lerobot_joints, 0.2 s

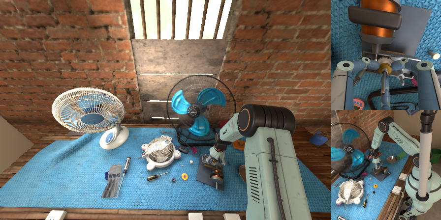R joints 14 48 101 -2 26 -60, 471 -131 797, -2 -4 -100, 66 75 -4, 29, tips 0 -24 132, 19 10 132, -20 10 132. Torso joints 302. Base. Camera 57 211 1569, 80 1 -60, 1 -100 0
{"j1.pos": 13.6, "j2.pos": 47.6, "j3.pos": 101.2, "j4.pos": -2.1, "j5.pos": 26.1, "j6.pos": -60.1, "grip.pos": 21, "thumb_x.pos": 0.0, "thumb_y.pos": -24.3, "thumb_z.pos": 132.1, "index_x.pos": 19.2, "index_y.pos": 9.8, "index_z.pos": 131.7, "middle_x.pos": -19.7, "middle_y.pos": 10.1, "middle_z.pos": 132.2, "t1.pos": 302.5, "forward.pos": 0.0, "left.pos": 0.0, "turn_left.pos": 0.0}

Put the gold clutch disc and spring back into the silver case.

{"j1.pos": 13.7, "j2.pos": 47.6, "j3.pos": 101.2, "j4.pos": -2.1, "j5.pos": 26.0, "j6.pos": -60.1, "grip.pos": 23, "thumb_x.pos": 0.0, "thumb_y.pos": -25.1, "thumb_z.pos": 132.0, "index_x.pos": 21.2, "index_y.pos": 11.8, "index_z.pos": 131.7, "middle_x.pos": -21.7, "middle_y.pos": 12.1, "middle_z.pos": 132.2, "t1.pos": 302.5, "forward.pos": 0.0, "left.pos": 0.0, "turn_left.pos": 0.0}
